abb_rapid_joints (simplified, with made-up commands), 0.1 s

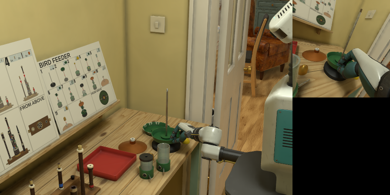R joints -2 19 96 -35 -33 77, 521 -386 824, 61 -7 -79, 62 -58 53, 0, tips 15 41 123, 24 52 126, 6 52 125, -10 42 56, -22 41 51. Torso joints 320. Base. Camera -52 1034 1623, 42 -83 -36, -89 -45 0
MoveAbsJ [-2.2,18.5,96.5,-35.3,-32.7,76.7], v10, fine, tool0;
g_MoveTo 0.0;
Set_thumb [15.3,40.7,123.2];
Set_index [24.3,52.2,125.9];
Set_middle [5.9,52.3,125.0];
Set_ring [-10.0,42.4,56.1];
Set_little [-21.8,41.4,50.7];
Set_torso [319.5];
Set_base [0.0,0.0,0.0];

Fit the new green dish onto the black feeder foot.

MoveAbsJ [-2.2,18.6,96.5,-35.3,-32.7,76.8], v10, fine, tool0;
g_MoveTo 0.1;
Set_thumb [15.4,39.7,123.2];
Set_index [24.3,51.2,125.9];
Set_middle [5.9,51.3,125.0];
Set_ring [-10.2,42.6,55.8];
Set_little [-21.4,41.4,50.7];
Set_base [0.0,-0.1,0.0];
